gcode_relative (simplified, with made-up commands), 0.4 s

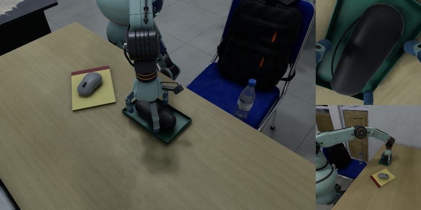R 507 -450 783, 2 0 -100, 1 -100 0, 115, tips 0 -67 147, 56 33 146, -56 32 146. Camera 936 -813 1409, -51 47 -73, 71 70 -4

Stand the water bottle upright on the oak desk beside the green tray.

G91 G1 X3.1 Y21.7 Z54.2 A-0.8 B-0.5 C0.0 S112.7
M100 (thumb) 0.0 2.5 -0.4
M100 (index) -0.2 -1.3 0.0
